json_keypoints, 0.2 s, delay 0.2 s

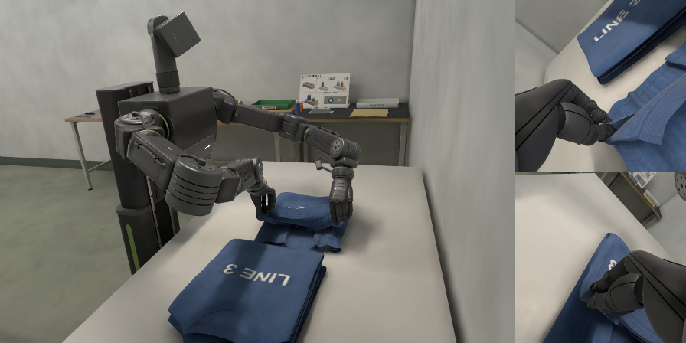R 311 3 80, 0 0 -100, -1 100 0, 0, tips 13 33 106, 19 44 106, 8 45 107, -11 38 102, -23 40 92. L 542 8 80, 0 0 -100, -1 100 0, 0, tips 13 -31 105, 18 -43 106, 2 -40 104, -11 -39 102, -23 -40 92. Base. Camera 675 -932 583, -34 88 -34, 94 34 -8
{"right": {"points": [310.9, 2.3, 200.3, 311.2, -7.2, 80.2, 311.0, 12.8, 80.3], "thumb": [12.8, 33.3, 105.8], "index": [18.6, 44.0, 106.1], "middle": [7.8, 45.1, 106.9], "ring": [-10.8, 38.2, 102.4], "little": [-23.5, 39.8, 92.1]}, "left": {"points": [542.0, 7.9, 199.6, 541.6, 18.0, 79.6, 541.8, -2.0, 79.6], "thumb": [13.2, -31.4, 105.3], "index": [18.0, -43.2, 105.9], "middle": [1.8, -40.2, 104.5], "ring": [-10.8, -38.6, 101.7], "little": [-23.2, -39.9, 91.8]}, "base": [0.0, 0.0, 0.000]}

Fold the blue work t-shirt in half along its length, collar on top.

{"right": {"points": [311.9, -15.2, 170.1, 312.1, -25.1, 50.1, 312.0, -5.1, 50.1], "thumb": [17.4, 71.2, 85.0], "index": [15.2, 22.5, 95.9], "middle": [3.9, 32.2, 99.9], "ring": [-10.8, 38.1, 102.4], "little": [-23.4, 40.5, 92.0]}, "left": {"points": [543.2, -6.7, 170.5, 543.1, 3.2, 50.5, 543.3, -16.8, 50.5], "thumb": [17.3, -67.9, 84.5], "index": [15.4, -22.5, 95.6], "middle": [4.4, -32.3, 99.9], "ring": [-10.7, -38.4, 101.6], "little": [-23.1, -39.3, 91.8]}, "base": [0.0, 0.2, 0.000]}
